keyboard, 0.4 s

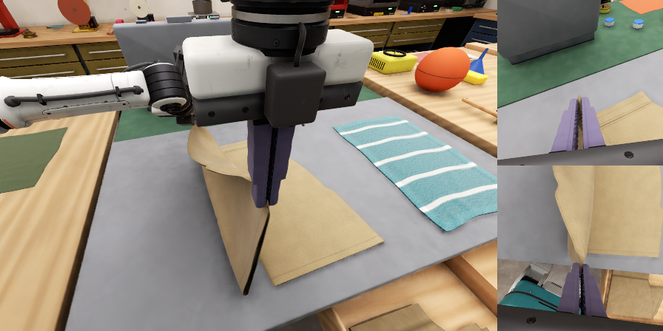R 20 202 167, 0 100 0, 97 0 26, 4. L -143 311 542, -3 64 77, 100 0 4, 7. Base. Head 6 43. Camera 1320, 0 68 73, 100 0 0

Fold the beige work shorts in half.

R> a24 w1 q4 x4 L> a51 s13 q4 x2 B 0 0 -4.2
